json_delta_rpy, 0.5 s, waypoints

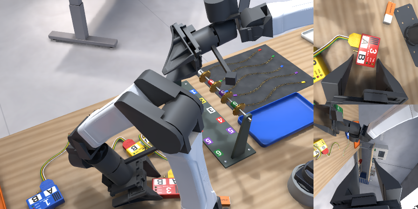R 328 203 267, 25 93 -27, -20 32 93, 44. L 235 307 19, -28 -41 -87, -83 55 1, 64. Camera -134 586 757, 57 -43 -70, -61 -79 -1

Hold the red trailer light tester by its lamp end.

{"right": {"position": {"x": 0.1, "y": -0.1, "z": -0.1}, "rotation": {"roll": 0.0, "pitch": 0.1, "yaw": 0.0}}, "left": {"position": {"x": 12.0, "y": 18.8, "z": 70.4}, "rotation": {"roll": 12.5, "pitch": -15.2, "yaw": -6.0}}}
